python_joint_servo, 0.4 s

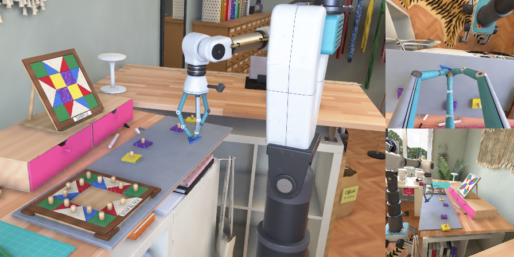R joints 56 79 -73 140 72 -85 -5, 385 -340 77, 0 0 -100, 42 91 0, 7, tips 0 -9 199, 9 5 199, -10 5 199. Torso joints 499. Base. Camera -98 801 572, 37 -86 -36, -91 -41 4
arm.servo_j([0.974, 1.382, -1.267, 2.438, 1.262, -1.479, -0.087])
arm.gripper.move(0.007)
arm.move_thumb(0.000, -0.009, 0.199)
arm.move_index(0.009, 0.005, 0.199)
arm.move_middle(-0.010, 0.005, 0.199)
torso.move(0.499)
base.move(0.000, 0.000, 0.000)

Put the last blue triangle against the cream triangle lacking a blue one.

arm.servo_j([0.993, 1.055, -1.282, 2.452, 1.203, -1.653, 0.401])
arm.gripper.move(0.000)
arm.move_thumb(0.000, -0.001, 0.196)
arm.move_index(-0.003, -0.002, 0.194)
arm.move_middle(0.003, -0.002, 0.194)
